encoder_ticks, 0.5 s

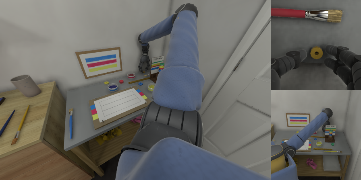R joints -8 118 -29 73 -61 37 21, 460 -1030 33, 1 1 -100, 55 83 1, 37, tips 0 -31 177, 15 29 178, -15 29 178. Torso joints 454. Base. Head -63 37. Camera 92 -86 503, 36 -71 -61, -89 -46 0
1959,3389,1724,2877,1352,2468,2289,37,0,-31,177,15,29,178,-15,29,178,454,0,0,2048,1332,2470

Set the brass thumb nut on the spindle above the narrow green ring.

1958,3380,1724,2880,1357,2459,2292,37,0,-31,177,15,29,178,-15,29,178,454,0,0,2048,1332,2470
